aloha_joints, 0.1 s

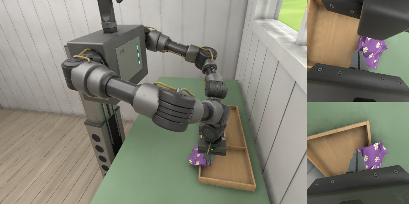R joints 86 15 -118 85 -55 1 62, 540 -123 64, 0 11 -99, -99 -14 -2, 2. L joints 75 6 -102 79 -49 -9 76, 530 -56 64, 8 -40 -91, -99 -14 -3, 2. Torso joints 813. Base. Camera 567 -733 746, -36 77 -53, 92 38 -7
[1.305, 0.106, -1.778, 1.373, -0.862, -0.152, 1.325, 0.02, 1.509, 0.270, -2.057, 1.482, -0.961, 0.017, 1.077, 0.02, 0.813, 0.000, 0.000, 0.000]

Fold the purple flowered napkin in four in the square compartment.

[1.303, 0.084, -1.782, 1.275, -0.863, -0.081, 1.275, 0.02, 1.496, 0.233, -2.065, 1.382, -0.963, 0.066, 1.032, 0.03, 0.813, 0.000, 0.000, 0.000]
